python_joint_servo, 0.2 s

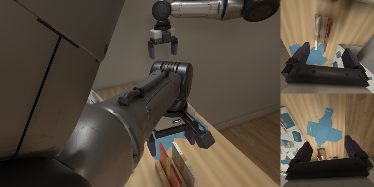R joints 48 -1 -66 70 42 -94 59, 510 70 301, 0 0 -100, 0 -100 0, 94. L joints -34 37 -30 130 9 -82 42, 120 231 198, 0 0 -100, 4 100 0, 94. Torso joints 741. Base. Camera -153 372 516, 84 -23 -49, -31 -95 -9
right.servo_j([0.835, -0.015, -1.145, 1.216, 0.737, -1.633, 1.037])
right.gripper.move(0.094)
left.servo_j([-0.599, 0.650, -0.518, 2.264, 0.156, -1.424, 0.733])
left.gripper.move(0.094)
torso.move(0.741)
base.move(0.000, 0.000, 0.000)

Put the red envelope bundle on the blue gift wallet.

right.servo_j([0.835, -0.014, -1.145, 1.217, 0.737, -1.633, 1.037])
left.servo_j([-0.578, 0.625, -0.531, 2.164, 0.157, -1.351, 0.712])
left.gripper.move(0.054)
